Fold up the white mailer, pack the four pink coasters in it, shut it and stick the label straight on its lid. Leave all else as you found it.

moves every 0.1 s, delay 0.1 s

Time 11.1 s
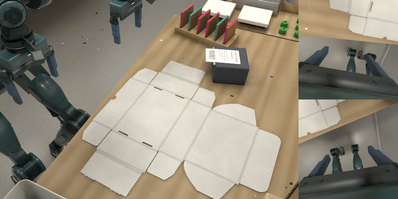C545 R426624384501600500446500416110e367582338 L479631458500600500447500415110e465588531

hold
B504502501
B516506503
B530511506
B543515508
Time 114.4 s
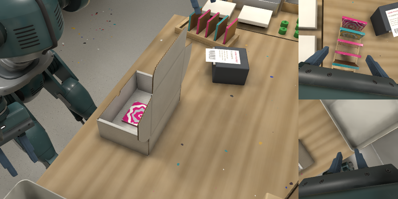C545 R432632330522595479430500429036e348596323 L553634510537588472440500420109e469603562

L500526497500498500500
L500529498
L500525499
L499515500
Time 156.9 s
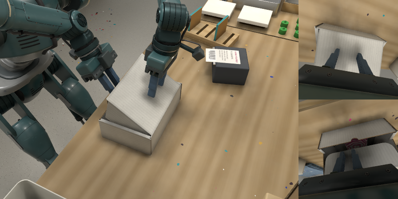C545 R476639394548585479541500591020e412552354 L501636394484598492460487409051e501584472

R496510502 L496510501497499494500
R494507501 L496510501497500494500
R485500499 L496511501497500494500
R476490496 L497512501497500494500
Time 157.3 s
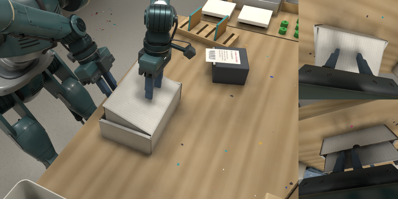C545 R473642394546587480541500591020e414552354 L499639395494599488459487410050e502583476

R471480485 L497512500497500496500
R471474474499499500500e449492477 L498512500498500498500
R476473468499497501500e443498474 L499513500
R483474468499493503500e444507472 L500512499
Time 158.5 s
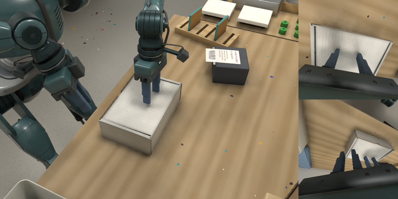C545 R462621364536593501480507598020e375563330 L498642395500599485458486410050e502584478

R505492479497476506500 L502470515499500499500
R505493481497479505500 L503473530498500498500
R504494485498483504500 L504476543497500498500
R503496490499488503500 L505480549498500498500
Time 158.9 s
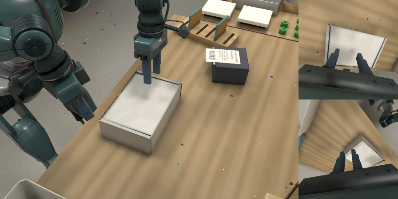C545 R464618355526596508448507585020e377567328 L499630405502598482458485411050e502577486

R502498495499494502500 L505482551498500498500
L505482552498500498500e493497555
L505483549498500498500
L504485544499500498500
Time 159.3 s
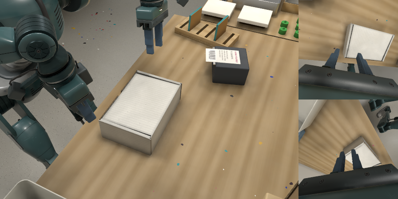C545 R464617354523597509441506580020e379567328 L501621427506597479457483411050e501576510

L504489534499500499500
L503492524
L501496512500500499500
hold
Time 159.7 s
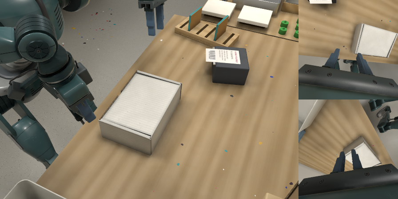C545 R464617354523597509441507581020e379567328 L502617440508597477457482411050e496578526

hold
hold
L506502503504506495484
L512504506509512489500
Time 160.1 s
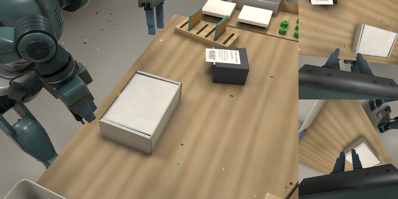C545 R464617354523597509441507581020e379567328 L502617441509597477456484412050e496578527

L518506507512517484500
L521507509514521481500
L523507510516523479500e500494495
L524507510517523477500e499494497
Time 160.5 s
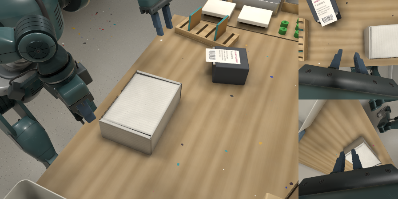C545 R464617353523597509441507581020e379567328 L511620444529595491432514428034e497577524

L524506509516524477500
L524505508516524478500
L524505508517524478500
L523505507516523478500
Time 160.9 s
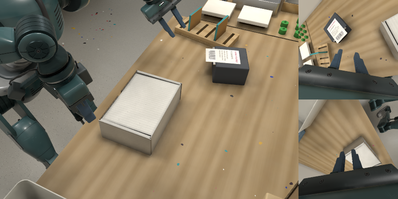C545 R464617354523597509441507581020e379567328 L521622448558581497424553463034e497576524

L522507506516523478500
L522510506515522479500e497510513
L522520503510515485500e499510509
L520529500505508492500e503514502
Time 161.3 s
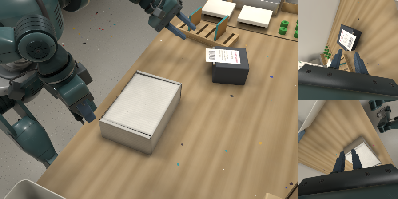C545 R464617354523597509441507581020e379567328 L531626451579561491439579502034e496580529

L516529498502503497500e505513498
Re499497501 L511524499
L505512499
L502504500
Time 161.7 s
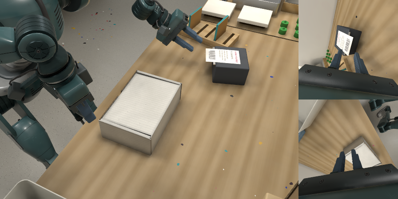C545 R464617353523597509441507581020e379567328 L537638450581558490443582507034e497585528

hold
hold
L505509499
L512517497
L517517497
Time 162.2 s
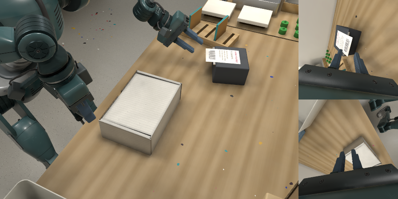C545 R464617354523597509441507581020e379567328 L539640450581557489443582507034e498586528

L519512497
L519506497
L518503497
L511501498
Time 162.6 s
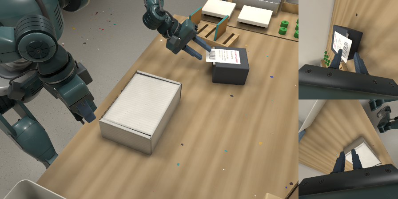C545 R464617354523597509441507581020e379567328 L547645449581558490443582507034e500589526

hold
hold
hold
hold
L501497500500500500466
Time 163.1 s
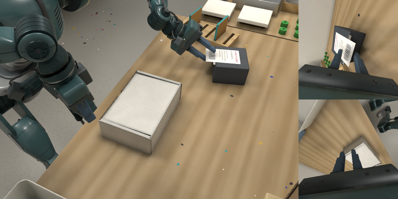C545 R464617353523597509441507581020e379567328 L549645448581558490443582507034e500589525

L501493500
L501492500
L500493500
L500496500
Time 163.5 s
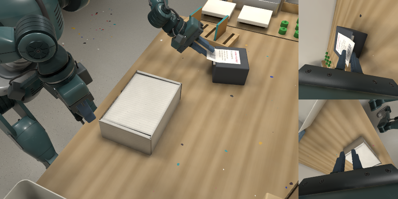C545 R464617353523597509441507581020e379567328 L550643448581558489443582507010e499588525

hold
hold
hold
hold
L503490500
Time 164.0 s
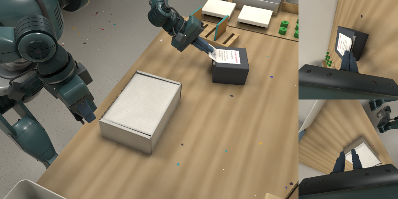C545 R464617353523597509441507581020e379567328 L550642448581557489443582507000e499588526

L507478499
L509462499e495483502
L506453499e493479503
L494451495
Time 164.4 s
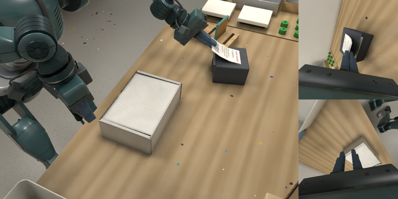C545 R464617353523597509441507581020e379566328 L552633448581558489443582507000e498584527

L481457489500501500500
L468473477500504500500
L459488466500506499500e503483475
L455496460500506499500e504482466
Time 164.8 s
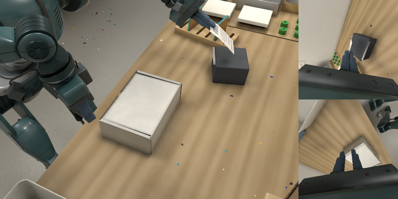C545 R464617354523597509441507581020e379567328 L544616443581558487443582509000e496577525

L454498459500506500500e504484461
L452498459500506501500e503485457
L453498460500506500500e500486455
L453499458500507500500e497487453
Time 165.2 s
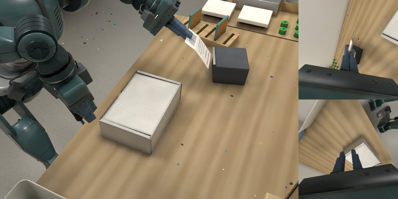C545 R464617353523597509441507581020e379566328 L524614425579558480444582514000e498569508

L453499458500507500500e494488452
L453498459500507500500e490489450
L454499461500506500500e487492452
L459504464500506501500e487497456
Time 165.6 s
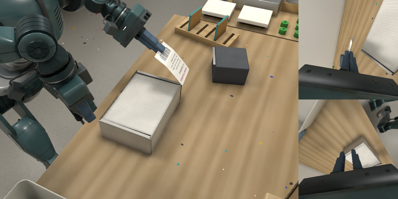C545 R464617353523597509441507581020e379566328 L503613407577557472446582520000e496564486

L468510471500505500500e489501464
L482516484
L494520495
L499515500500501501500
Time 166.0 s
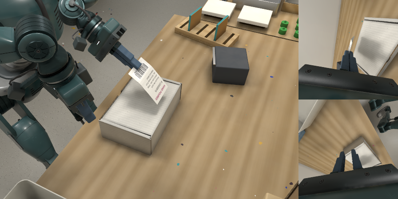C545 R464617353523597509441507581020e379567328 L489617394575557467448582523000e491564470

hold
hold
hold
L501507500
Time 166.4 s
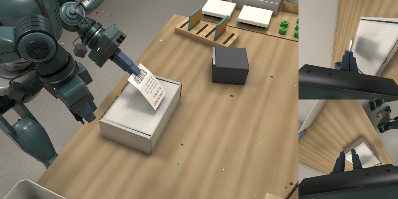C545 R464617354523597509441507581020e379567328 L489621394574558466447582523000e492566469

L500514500500499500500
L499515500
L498512500
L495511502
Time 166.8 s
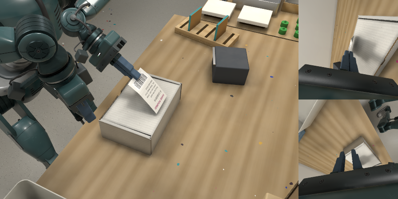C545 R464617353523597509441507581020e379567328 L489625394575558467447582523000e492568467

L492512504
L491513505
L491514504
L492516504
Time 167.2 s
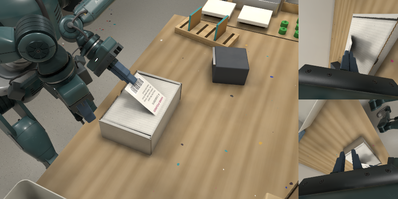C545 R464617353523597509441507581020e379567328 L486631395575558467447582523000e492570464

L492518503e498506490
L494518503
L496516502
L498510501
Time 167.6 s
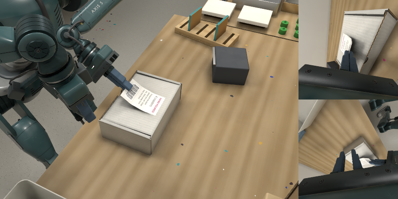C545 R464617353523597509441507581020e379566328 L483638397575558467447582523000e492574460

hold
hold
hold
L500499500500500500514
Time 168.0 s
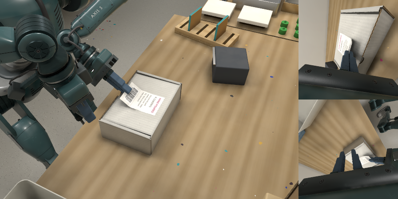C545 R464617353523597509441507581020e379566328 L482641397575558467447582523000e492575459

L500498500
L500498500
L499499501
L493499503
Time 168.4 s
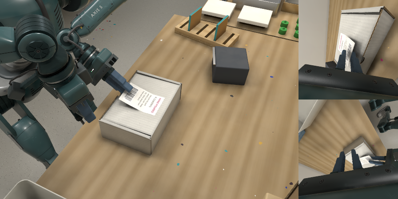C545 R464617353523597509441507581020e379566328 L482640397575558467447582523014e492575459

L486499506
L482498508
L483496508
L490489504
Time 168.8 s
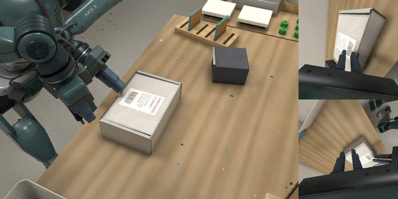C545 R464617353523597509441507581020e379566328 L476639400575558467447582523014e490575457

L501486499
L522494490
L537508484e510503514
L528521488
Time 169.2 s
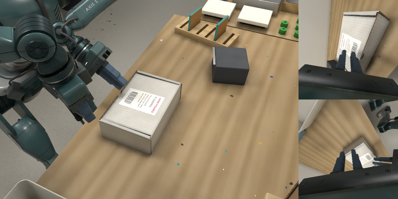C545 R464617354523597509441507581020e379566328 L481636398575558467447582523014e491573459

L509525496
L500518499
L499507500
L499501500
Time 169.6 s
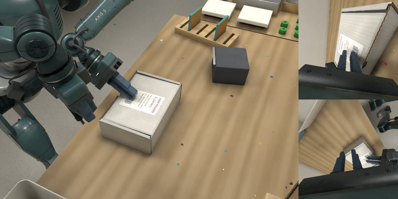C545 R464616354523597509441507581020e379566328 L486643396576556467448583522011e493577459

L502494499
L518493492
L533496485
R500500500 L525506489e504503505
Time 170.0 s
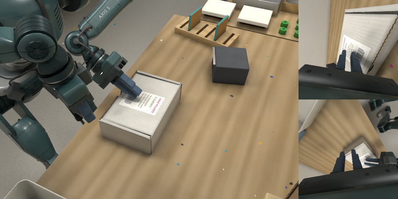C545 R464617353523597509441507581020e379567328 L491641393575557467447582523014e494576462

L508512496
L500509500
L500507500
L500501500
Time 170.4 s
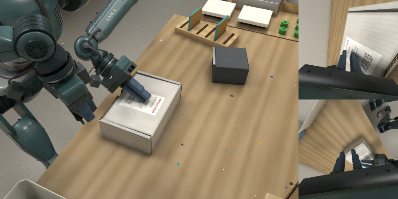C545 R464617354523597509441507581020e379566328 L495642391576557467448582522012e495577463

L503495498
L518494492
L533496485
L524506489
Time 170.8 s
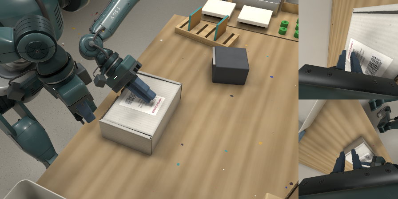C545 R464617353523597509441507581020e379567328 L501640389575558467447582523014e495577464

L508512497
L500509500
hold
L500501501e498496500
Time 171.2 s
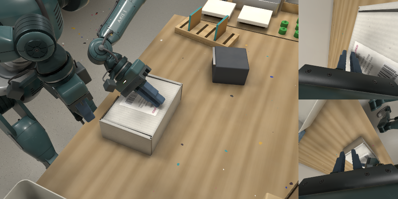C545 R464617354523597509441507581020e379566328 L505642387575557467448582522012e496579465

L500495501
L499494501
hold
hold
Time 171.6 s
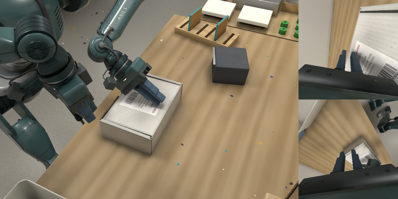C545 R464617354523597509441507581020e379567328 L505640387575558467447582523014e496577465

hold
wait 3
L499500500
hold
hold
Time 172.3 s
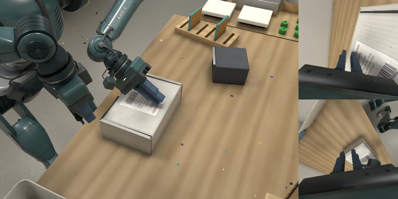C545 R464617353523597509441507581020e379567328 L505640387575558467447582523014e496577465

hold
R500500500500500500540 L500485500500500500540
R500500500500500500540 L500470502500500500540
R500500500500500500540 L501464513500500500540
R500500500500500500540 L501466525500500500540e501478530
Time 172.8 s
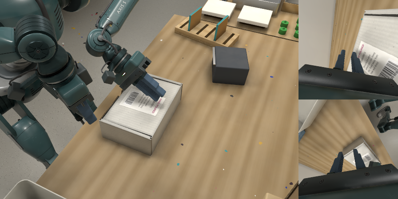C545 R464617353523597509441507581035e379567328 L505634387575558467447582523024e495574468

R500500500500500500537 L502470538500500500540e502479540
L502474546500500500538e503483548
L502478548
L502481544
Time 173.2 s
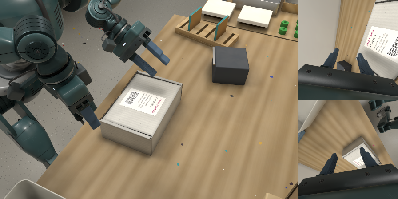C545 R464617353523597509441506581071e379567328 L505620403575557467447582523060e496565485

L502485535
L501489525
L501494513
hold
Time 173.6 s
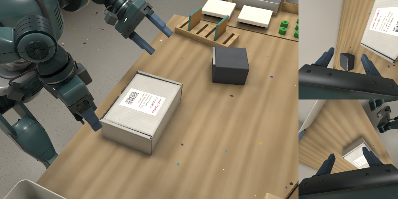C545 R464617353523597509441506581081e379567328 L506613419575557467447582523080e496563503

hold
hold
hold
hold
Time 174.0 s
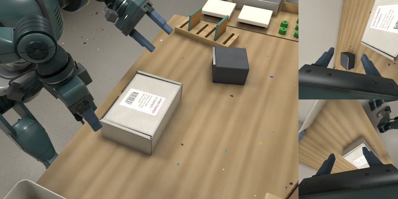C545 R464617353523597509441507581081e379567328 L506613420575557467447582523080e496563504

hold
hold
hold
hold
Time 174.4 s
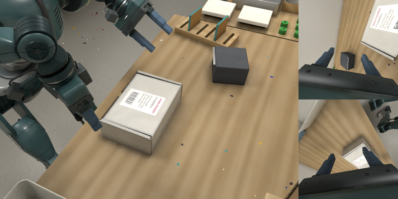C545 R464617353523597509441507581081e379567328 L506613420575557467447582523080e496563504

hold
hold
hold
hold
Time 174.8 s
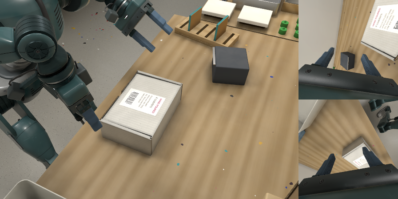C545 R464617353523597509441507581081e379567328 L506613420575557467447582523080e496563504

done
